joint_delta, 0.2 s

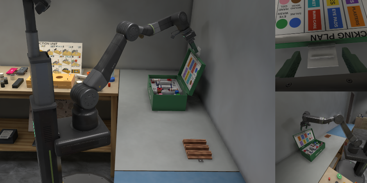R joints -16 49 28 -20 77 38, 814 75 1167, 49 -20 -85, 37 93 0, 82. Torso joints 408. Base. Camera -279 -1318 1642, 41 81 -42, 90 -43 4

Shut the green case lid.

R503511483502505495500
